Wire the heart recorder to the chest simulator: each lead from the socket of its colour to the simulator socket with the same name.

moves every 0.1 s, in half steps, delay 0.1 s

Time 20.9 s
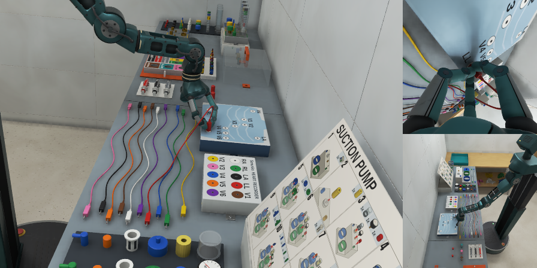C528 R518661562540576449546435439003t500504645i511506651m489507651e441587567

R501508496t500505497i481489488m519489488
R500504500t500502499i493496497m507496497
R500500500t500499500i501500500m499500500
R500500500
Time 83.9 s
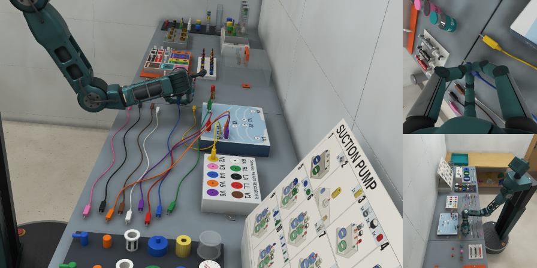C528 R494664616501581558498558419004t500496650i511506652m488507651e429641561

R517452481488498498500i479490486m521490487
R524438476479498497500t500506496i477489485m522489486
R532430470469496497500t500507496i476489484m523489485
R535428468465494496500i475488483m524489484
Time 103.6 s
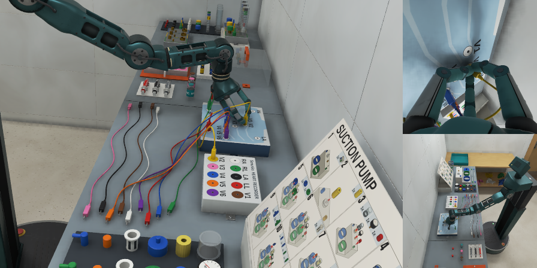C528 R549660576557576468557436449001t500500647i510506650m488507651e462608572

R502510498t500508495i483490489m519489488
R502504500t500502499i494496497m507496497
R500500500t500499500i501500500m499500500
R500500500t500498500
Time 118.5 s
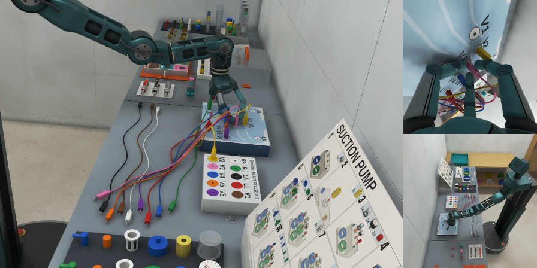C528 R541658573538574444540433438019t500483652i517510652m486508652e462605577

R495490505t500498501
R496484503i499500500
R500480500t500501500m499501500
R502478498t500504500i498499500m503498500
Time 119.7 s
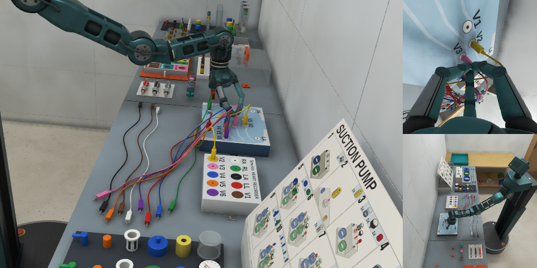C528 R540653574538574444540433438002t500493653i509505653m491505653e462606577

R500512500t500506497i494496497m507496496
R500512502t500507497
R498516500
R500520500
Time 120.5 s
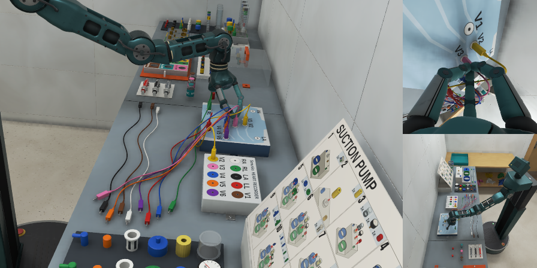C528 R540654574539573444539432438000t500495654i508505653m492505654e462606577

Rt500505497
hold
hold
R500514500
R500502500
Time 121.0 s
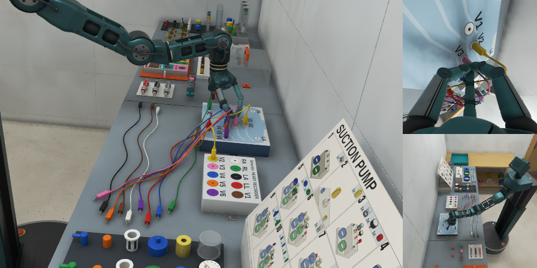C528 R540654574540573444538431438000t500494653i508505653m492505653e462606577

R498498502
R495494507i495497497
R486484514t500505498
R481474521500498500500t500504497m506497497
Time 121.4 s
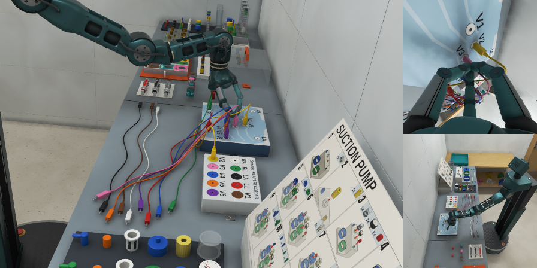C528 R539654575538574444540433438000t500494653i508504653m492504653e461607577

R474464525495494497500
R467458524490492491500t500504497m505497497
R464460516485494482500
R467466508481498471500t500508496i491495495m509495494
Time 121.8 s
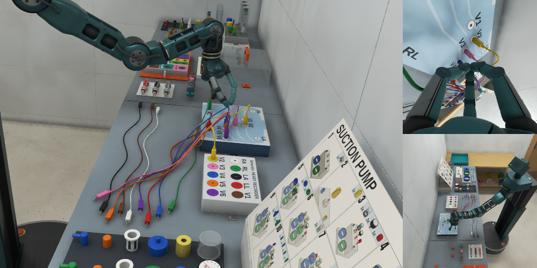C528 R534645580544570443539428443000t500493653i508504653m493504653e457612580

R463466496474490464500t500513494i486492491m515492491
R457464487470480464500t500514493i485491490m516491490
R456468477465470473500t500514492i484491489m516491489
R458472468463466482500t500515492i483490489m517490489
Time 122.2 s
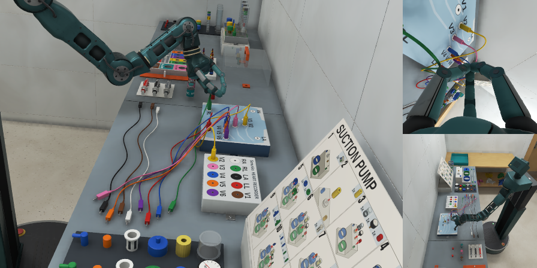C528 R526637578565545439525411461000t500494653i507504652m493504652e443626582

R461476462460464492500t500516491i482490488m519489487
R463478458459462499500t500517491i481489487
R464482453458464505500t500514492i484491489m516491489
R466486451457466509500t500507496i493496495m508495495
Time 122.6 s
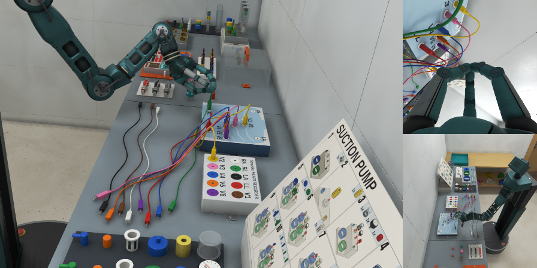C528 R518632570583525450527404495000t500494653i506504652m494504652e429638576

R465488447456470513500t500503498i497498498m504498498
R466490443456472517500
R465492437457474521500
R464494431458476525500
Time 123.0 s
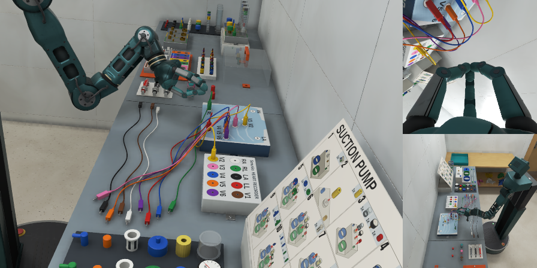C528 R511629559590521462534411532000t500493653i507504652m493504653e419644569

R464496429460478529500m504498498
R463498425461480533500
R462502419461480535500
R464506417463482536500t500503497m504498497
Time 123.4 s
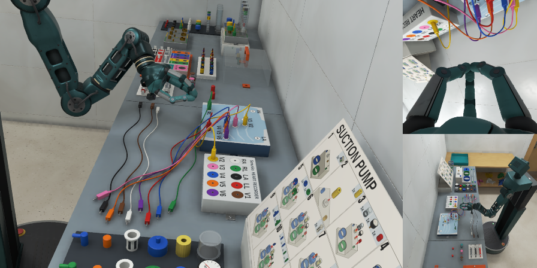C528 R503628543590531470543434561000t500493653i507504652m493504653e415647562

R465508421466484542500
R467510424471486545500i497498498
R469512424473486547500
R471514422476486549500
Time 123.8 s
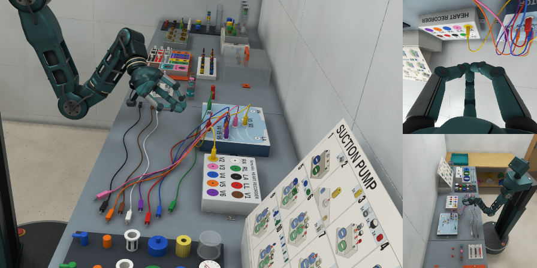C528 R495631526581551471550465579000t500493652i507504652m493504652e415647557

R471518422478488550500
R471522422478488548500
R471526422473486547500
R471528422471484545500
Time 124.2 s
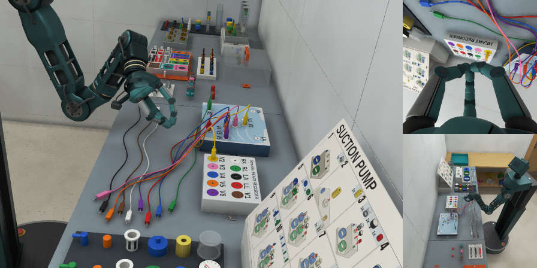C528 R488635509562572468549497587000t500493652i507504652m493504652e420645551

R471530422471484545500
R471534424473486545500
R471538426473488547500
R473542425476490549500
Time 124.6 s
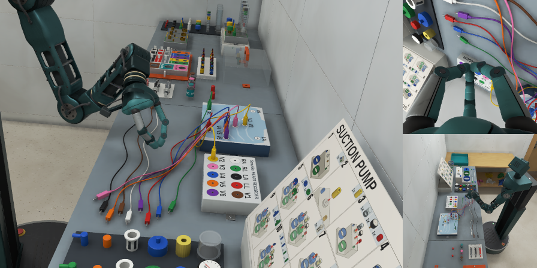C528 R481642492540582459534529590000t500493652i507504652m493504652e419645547

R474546427476492549500
R476550429478494548500
R477552435481496546500
R481550444484498537500
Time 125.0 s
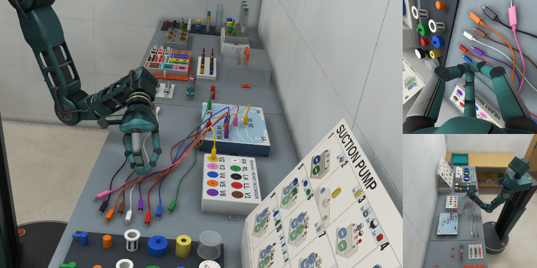C528 R475653476512584447513552584000t500493652i507504652m493504652e417645545

R482552454490498526500
R484552464494498515500
R488544474
R491532485
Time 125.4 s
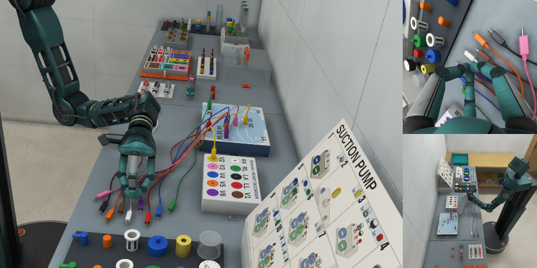C528 R471664467498581441503559581000t500493652i507504652m493504652e416645543

R497516492m503498498
R500506498
hold
hold
R500506502
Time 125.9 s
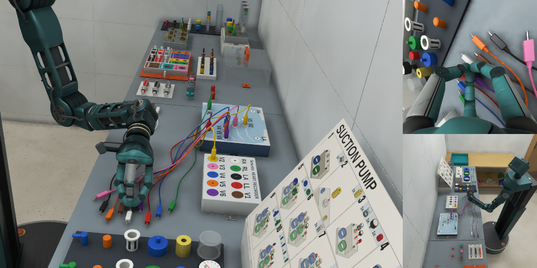C528 R470667465498581441503559581000t500493652i507504652m493504652e415646543

R500514502
R500516500
R500512498
R499506494
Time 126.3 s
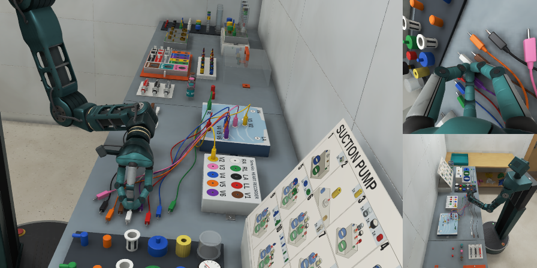C528 R470669465498581441503559581000t500493652i507504652m493504652e414646543

R498502490
R499502484
R499502480
R498500478
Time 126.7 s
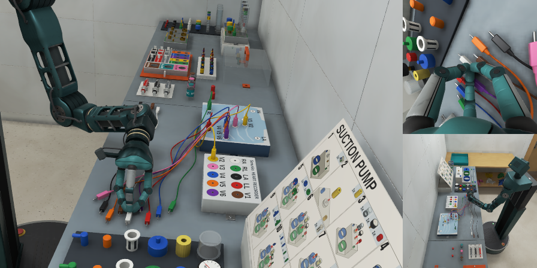C528 R470670463498581441503559581000t500493652i507504652m492504652e415646543

R498500478
R499500482502500500500
R500500488
R501492496t500499499i500500499m500500499
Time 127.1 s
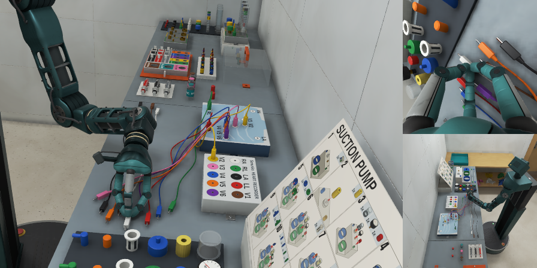C528 R470670459498581442503558581000t500493652i507504652m492504652e416645541

R500484498t500491500i507504500m493504500
R499482494t500486501i511506501m489506501
R500486486
R499490484
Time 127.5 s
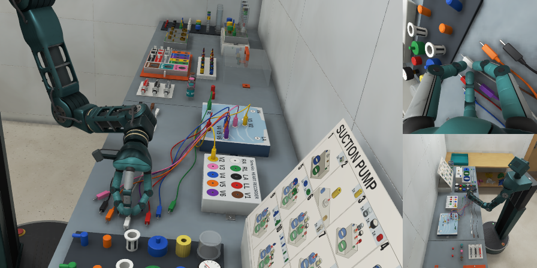C528 R470667457498581442503558581018t500482652i515508652m485509652e416645540

R499496484t500499500i502501500m498501500
R500500486
R500500490t500501500i499500500m501500500
hold
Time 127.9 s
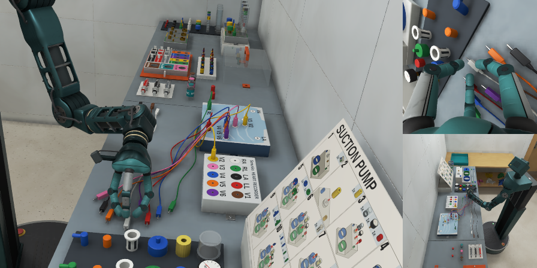C528 R470666454498581442503558581025t500479653i518510653m482510653e418644538

Rt500501500
Rt500501500m501499500
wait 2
R500508500498502500500
R500518500498504502500
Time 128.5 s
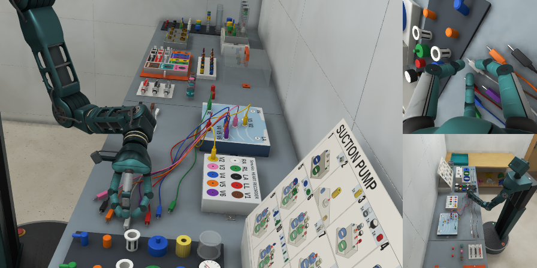C528 R470666454498581442503558581023t500480653i517510653m483510653e418644538

R500522500
R500520500500502500500t500503500i497498500m503498500
R500518500t500505500i495497500m505497500
R500514500t500505500
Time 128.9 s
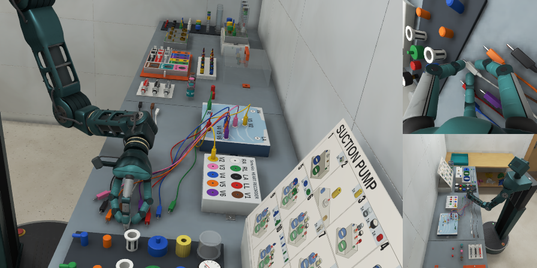C528 R470671454496581441504559581019t500482653i515509653m485509653e418644538

Rt500505500i496498500m504498500
R500512500t500505500i501501500m499500500
Rt500505500
R500514500t500505500
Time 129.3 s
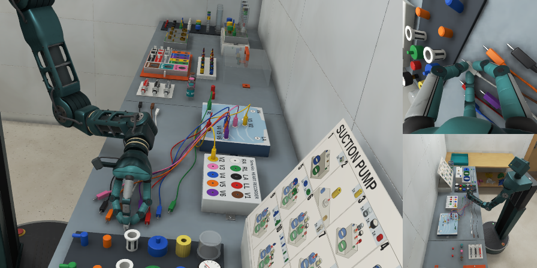C528 R470671454497580441505559580011t500489653i513507652m488507652e418644538

Rt500501499i501500500
Rt500506496i492496496m508495496
R500506500t500505497i493496497m507496497
R498500500t500506497i493496497m507496497
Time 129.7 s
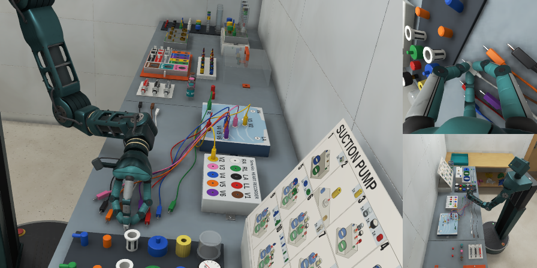C528 R470671454497580441505559580009t500491652i513507651m488507651e418644538

R498488500m508496496
R500476500i491495495m509495495
R500468500i489494494m511494494
R500470500t500503499i488494494m512494494
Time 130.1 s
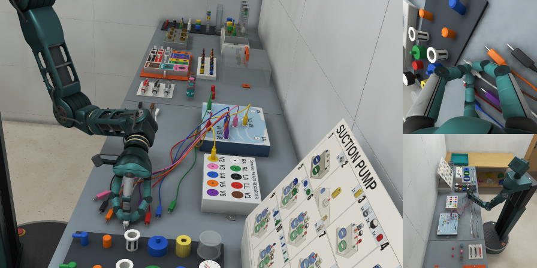C528 R470668454496581441505559581006t500495650i512507651m488507652e418644538

R500480500t500504498i487493493m513493493
Ri486493492m514493492
Rt500505497i485493491m516493491
Ri483492490m517492490
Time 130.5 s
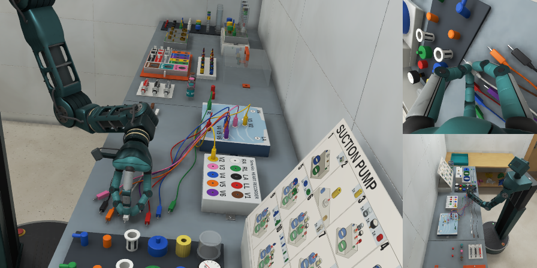C528 R470665454496581441504559581005t500495650i512507651m489507652e419643537

R500498502t500505497i482492490m518492489
R507488507502502500500t500506497i481492489m519492488
R514478512506502497500i480491488m520491487
R523472518511506494500t500506497i479491487m522491486
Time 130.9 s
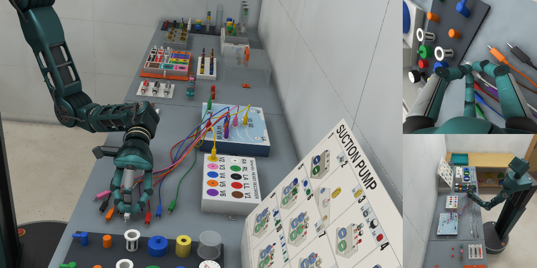C528 R471663455496582442505558581003t500496649i512507651m489506651e420643537

R531468525519510491500t500507496i478490486m523490485
R540466536524512488500i477490485m524490485
R548466543528514487500t500508495i475490484m525490483
R552470544530516487500i474489483m526490482
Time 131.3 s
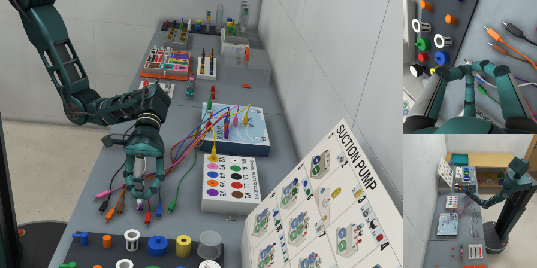C528 R478657461499589455515545588003t500497649i512507651m489506651e427639534

R552472546532516485500t500508495i473489482m527489481
R552476546532516485500t500508495i472489481m528489480
R552478546532516485500i472489480m528489480
R552482546532516487500i472489481m529489480
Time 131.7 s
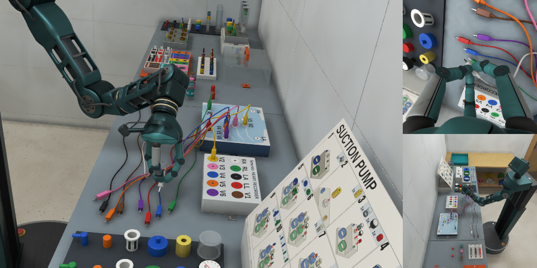C528 R489651472505597476530522593002t500498649i511507651m489506651e439630530

R555484548530516487500t500507496i472489481m529489480
R555486548530516485500i472490480m529490479
R555486550532514485500i472490480m528490480
R557488551531508481500i472490481m529490480
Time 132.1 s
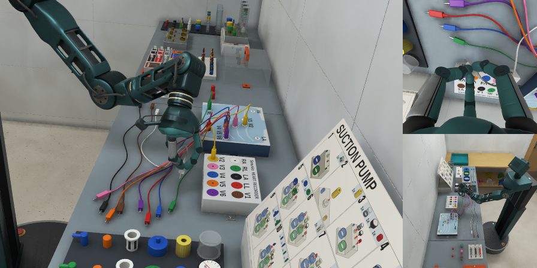C528 R501648483514599497542497591002t500498649i511507651m489506651e447621527

R559490553529502479500t500506497i472490481m528490480
R559494553529500481500i472491481m528490480
R555496550532502485500t500505497i472491481m529490480
R550500542534508486500i472491480m529490479
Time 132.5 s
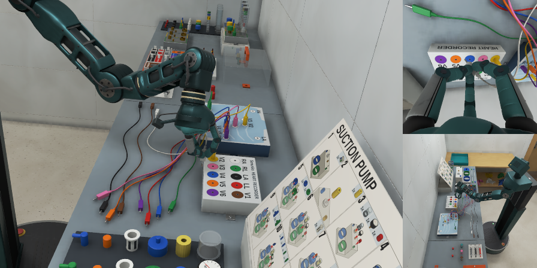C528 R514646495527595518542472586002t500498649i511507651m489506651e452615526

R545502537535514490500i471491480m529491479
R540502536529520493500t500504498i471491481m529491480
R538504534525524494500i472491481m529491480
R541510538523526494500i471491481m529491480
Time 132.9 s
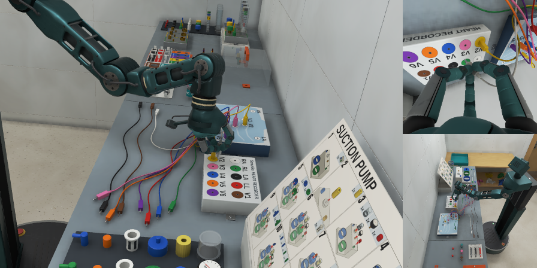C528 R524647503536586535549450572002t500498649i511507651m489506651e455609524

R541512540523524492500t500504498i471491480m529491479
R538518536521518492500i471491480m529491479
R535524531517512491500t500503498i471491480m529491479
R528526524509506494500t500503499i471492480m530492479
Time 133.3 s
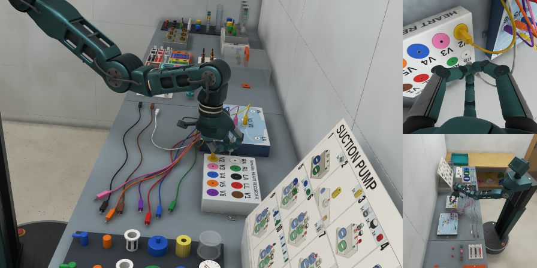C528 R533650511546578542556437554002t500497649i511507651m489506651e457607524

R517524515t500502499i471492480m530492479
R507512507i471492480m530492479
Rt500502499i471492480m530492479
Ri470492480m530492479
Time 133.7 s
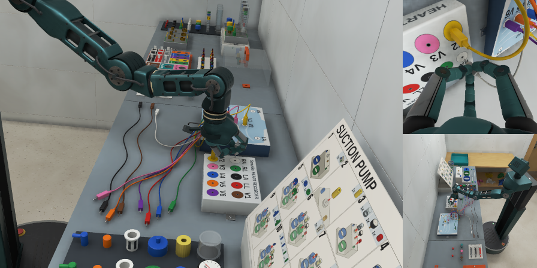C528 R536653514548576543556435552002t500497649i511507651m489506651e458606525

Ri470492480m530492479
R500502500t500501500i470492480m530492479
R500506500501502496500i470492480m530492479
R500508498505502493500i470492480m530492479
R498508498i470492479m530492478
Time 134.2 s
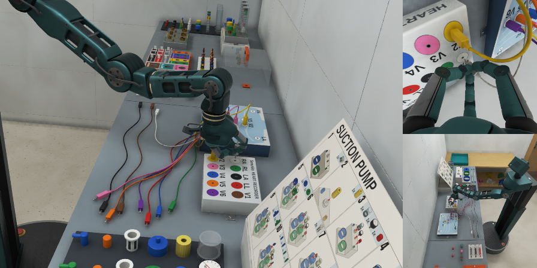C528 R536654514550575544555434551003t500497649i511507651m489506651e458607525

R500508498i470492479m530492478
R500508500i470492479m530492478
R500508500i470492479m530492479
R500508500i470492479m530492479
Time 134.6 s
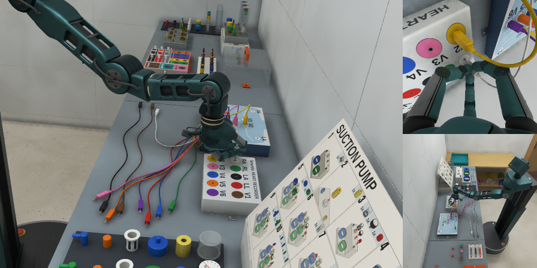C528 R536656514551573545554432550003t500497649i511507651m489506651e457608525

R500508500i470492479m530492479
R500508500i470492479m530492479
Ri470492479m530492478
Ri470492479m530492478
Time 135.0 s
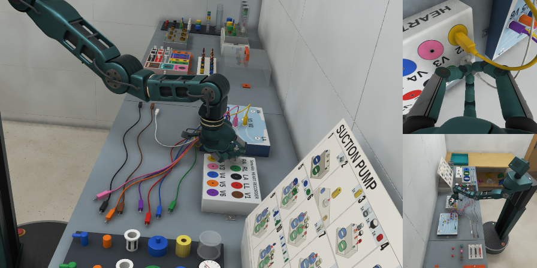C528 R536657514551573545554432550002t500497649i511507651m489506651e457608525

Ri470492480m530492479
Ri470492479m530492479
R500510502i470492479m530492479
R503514504i470492479m530492479
R503518504i470492479m530492479
R503518504i470492479m530492479
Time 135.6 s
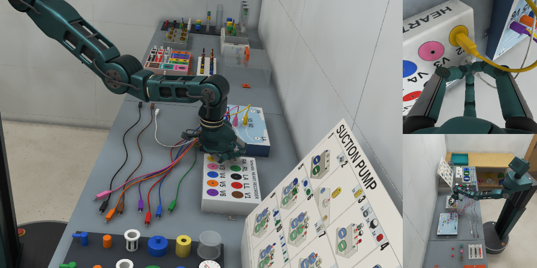C528 R536658514551573545554432550002t500497649i511507651m489506651e457608525

R503520504i470492479m530492479
R503524506i470492480m530492479
R505528505i470492480m530492479
R505530507i470493480m530492479
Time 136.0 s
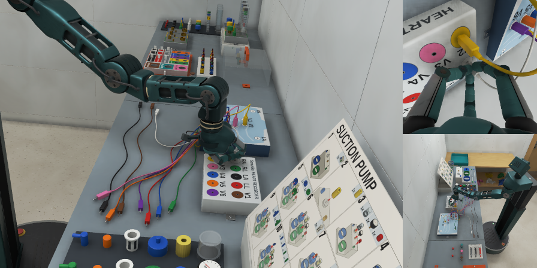C528 R536658514552573545553432550002t500497649i511507650m489506651e457608525

R505524505t500513491i477487484m523486483
hold
hold
hold
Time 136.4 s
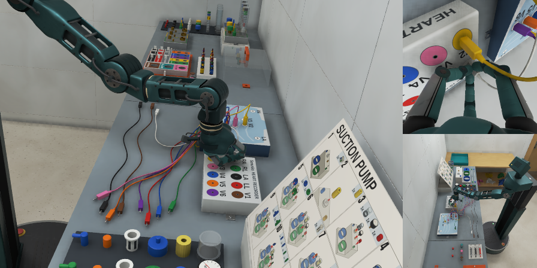C528 R536660514552573545553432550002t500498648i512507650m489506651e457608525

R503516506
R503510504t500509495i482489489m518489489
R500506502t500503499i493496497m507496497
R500502502t500499500i501500500m499500500
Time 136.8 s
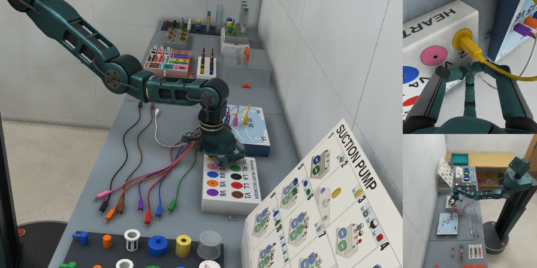C528 R536660514551573545554432550002t500499648i512507651m489506651e457608525

R500500502t500498500
Rt500497499i501501499m499501499
Rt500497500i501501500
R500498500t500497501i503502500m498501500
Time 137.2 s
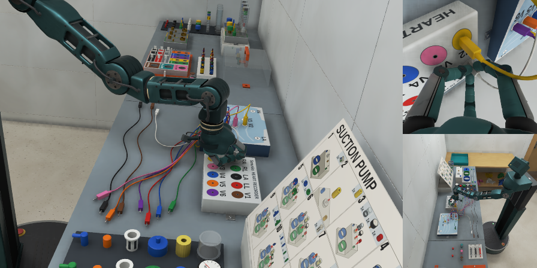C528 R536660514551574545554432550007t500496648i514508651m487507651e456609525

R498496498t500498501m498501500
R493492495t500498500m497502500
R488490488496500501500t500493501m498501500
R483486485492498503500t500491503i500500501m499500501
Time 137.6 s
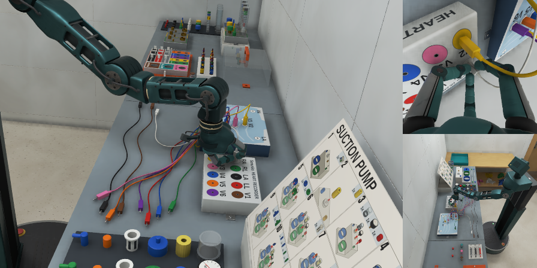C528 R535658513551574544554432550013t500493648i516510651m485509651e456609525

R481486481487494508500t500491503
R478488477482492513500t500494502m500500501
R473490474476490516500t500496502
R471492470472490517500
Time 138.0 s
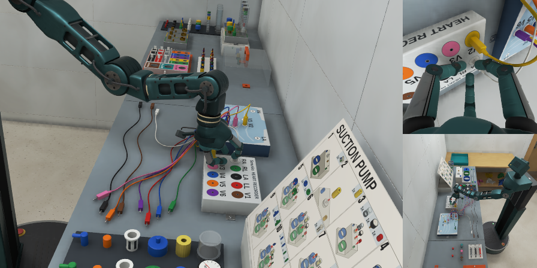C528 R530656508544581538556442559020t500483651i517510652m484509652e456609525

R468494469471490519500m499500500
R468496467471488519500
R468496467471488519500
R468500469469488519500
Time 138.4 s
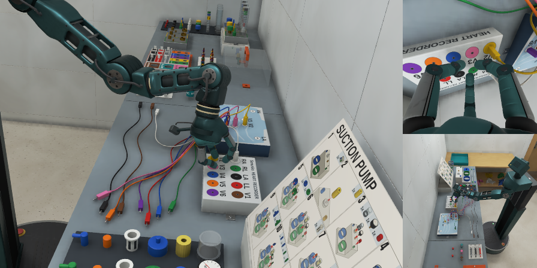C528 R523655501530593522557464574022t500481653i516509652m483510652e457609527

R468502469469490519500
R468502469471490519500
R468504469471488519500
R468506469471488519500
